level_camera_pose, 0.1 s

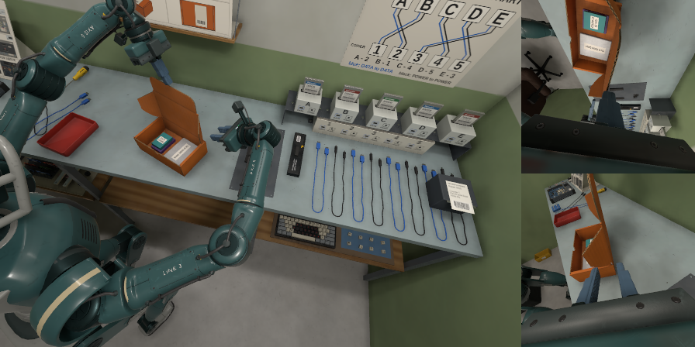R -91 614 513, -71 55 44, 53 1 85, 30. L -247 504 622, 35 91 -22, 54 0 84, 0. Base. Camera 779, 7 86 51, 100 -8 0
R477653378429555544553501585030 L438626406535591478554500584000 B500500500

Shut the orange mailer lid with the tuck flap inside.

L437627404535591478554500584000
